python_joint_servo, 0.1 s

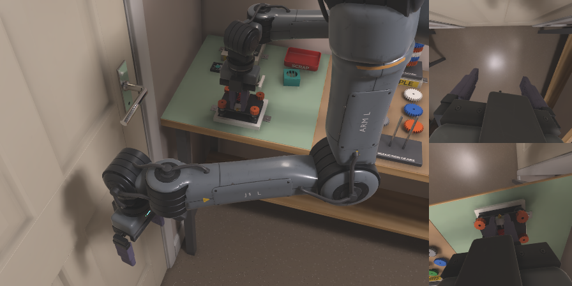R joints -2 2 -17 92 -61 -89 -22, 345 -94 63, 0 0 -100, 98 18 0, 19. L joints -10 -6 31 101 -27 -90 -4, 330 380 70, 0 0 -100, 0 -100 0, 94. Torso joints 786. Base. Camera -23 729 852, 33 -61 -72, -88 -47 0
right.servo_j([-0.036, 0.036, -0.289, 1.601, -1.070, -1.546, -0.389])
right.gripper.move(0.019)
left.servo_j([-0.168, -0.100, 0.534, 1.766, -0.469, -1.570, -0.074])
left.gripper.move(0.094)
torso.move(0.786)
base.move(0.000, 0.000, 0.000)

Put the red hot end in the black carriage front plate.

right.servo_j([-0.036, 0.039, -0.291, 1.600, -1.068, -1.540, -0.387])
right.gripper.move(0.029)
